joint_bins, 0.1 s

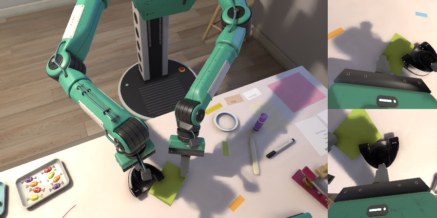R joints 66 36 -57 66 65 -98 9, 727 -345 53, -1 0 -100, 23 -97 0, 0. L joints 83 -16 -108 38 -106 42 -140, 795 -210 35, 55 -28 -78, -46 -89 -1, 0. Torso joints 527. Camera 1044 -384 808, -54 22 -81, 36 93 1

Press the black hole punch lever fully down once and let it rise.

131 126 128 125 128 126 127 1 128 128 128 128 128 128 128 0 128
